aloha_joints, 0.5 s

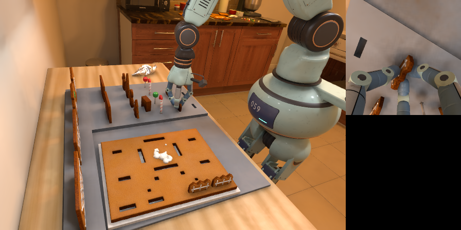R joints 15 34 121 3 20 -18, 393 -113 42, 0 0 -100, 100 0 0, 13, tips 0 -14 147, 13 8 147, -13 7 147. Torso joints 311. Base. Camera 706 514 447, -36 -75 -55, -92 37 10
[0.269, 0.599, 2.108, 0.057, 0.348, -0.322, 0.09, 0.000, -0.014, 0.147, 0.013, 0.008, 0.147, -0.013, 0.007, 0.147, 0.311, 0.000, 0.000, 0.000]

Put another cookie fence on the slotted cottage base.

[0.269, 0.599, 2.109, 0.057, 0.348, -0.322, 0.00, 0.000, -0.004, 0.142, 0.002, 0.000, 0.141, -0.002, 0.000, 0.140, 0.311, 0.000, 0.000, 0.000]
